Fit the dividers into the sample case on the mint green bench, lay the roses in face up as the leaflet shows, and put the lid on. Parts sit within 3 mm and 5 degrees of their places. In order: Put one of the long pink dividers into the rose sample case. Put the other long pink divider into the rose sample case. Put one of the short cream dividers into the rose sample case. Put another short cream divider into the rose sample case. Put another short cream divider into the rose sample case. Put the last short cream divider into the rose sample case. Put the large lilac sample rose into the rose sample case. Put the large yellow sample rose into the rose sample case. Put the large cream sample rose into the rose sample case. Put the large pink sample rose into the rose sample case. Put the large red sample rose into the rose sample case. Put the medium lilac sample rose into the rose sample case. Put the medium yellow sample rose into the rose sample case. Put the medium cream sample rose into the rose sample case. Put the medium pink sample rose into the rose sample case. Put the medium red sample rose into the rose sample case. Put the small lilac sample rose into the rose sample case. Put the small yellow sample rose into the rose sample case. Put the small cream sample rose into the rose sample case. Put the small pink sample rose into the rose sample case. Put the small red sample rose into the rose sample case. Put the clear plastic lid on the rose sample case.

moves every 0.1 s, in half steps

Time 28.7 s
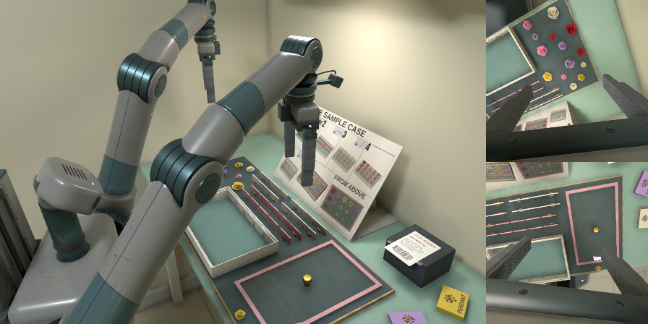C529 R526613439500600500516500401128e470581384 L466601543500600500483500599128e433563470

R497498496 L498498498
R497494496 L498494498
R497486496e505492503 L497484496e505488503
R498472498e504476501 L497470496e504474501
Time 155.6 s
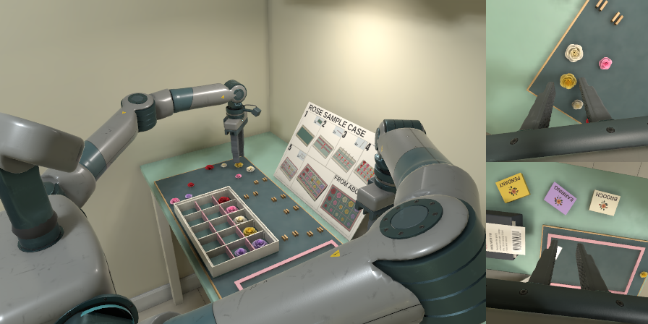C529 R565642396500600500411500454034e540566315 L486672560500600499469500405044e411603518

hold
hold
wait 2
L499496494
hold
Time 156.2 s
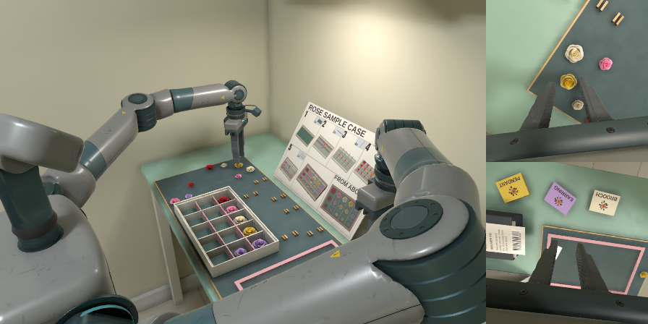C529 R565642396500600500411500454034e540566315 L486672560500600500469500405044e411603518

hold
hold
L497512496
L497524496
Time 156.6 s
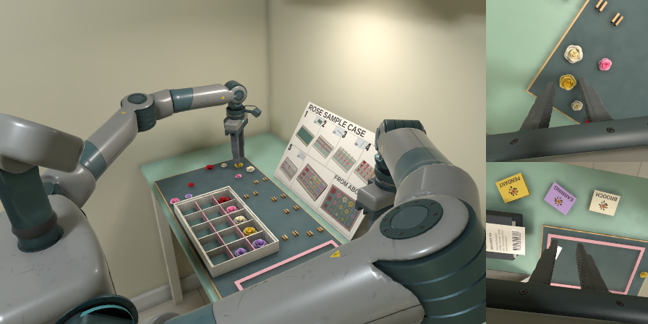C529 R565642396500600500411500454034e540566315 L486673560500600500469500405044e411603518

L495534497
L498532498
L498524498
L497514496
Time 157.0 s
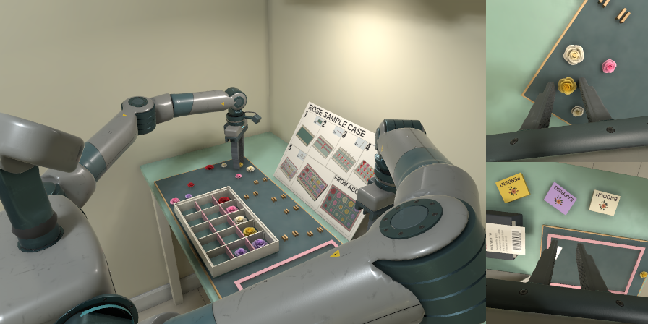C529 R565642396500600500411500454034e540566315 L486678560500600500469500405044e410606519

hold
hold
L500498498
L500498498500500500484
hold
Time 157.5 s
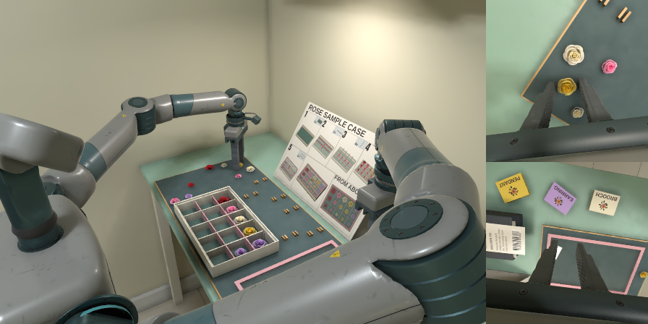C529 R565642396500600500411500454034e540566315 L486679560500600500469500405041e410606519

hold
L498498498500500500492
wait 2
L500492498
L500474498
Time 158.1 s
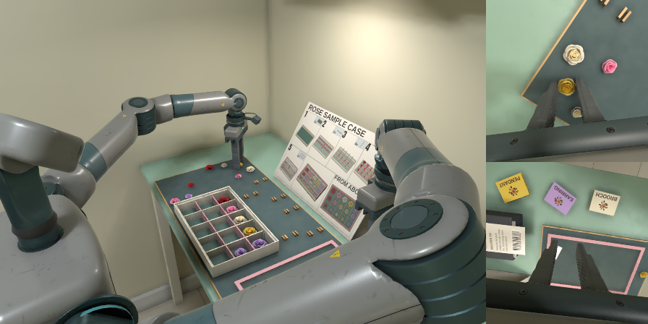C529 R565642396500600500411500454034e540566315 L486679560500600500469500405032e410606519

L499450494
L497428482
L496420462
L497436428
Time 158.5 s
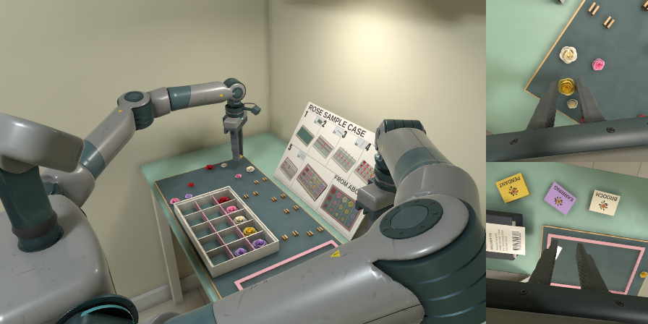C529 R565642396500600500411500454034e540566315 L485667556500600500469500405032e409601519

L495462396e464466501
L494484376
L493494368
L492498366
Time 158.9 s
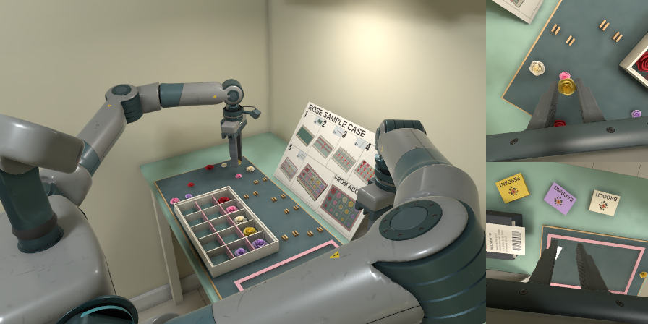C529 R565642396500600500411500454034e540566315 L485664536500600501469501405032e401596519

L494500363
L494498363
L494500365e505484495
L494498365e513480492
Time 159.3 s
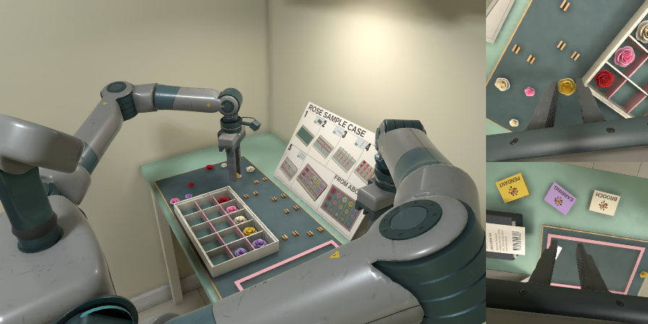C529 R565642396500600500411500454034e540566315 L484664513500600501469501405032e398593519

L494498365e521476489
L494500365e529480488
L494500365
L494498365
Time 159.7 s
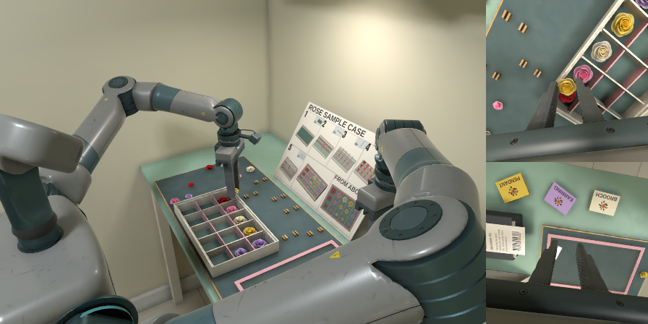C529 R565642396500600500411500454034e540566315 L483664490500600501469501405032e402589517

L494498365
L494498365
L494500365
L495502367e568474468
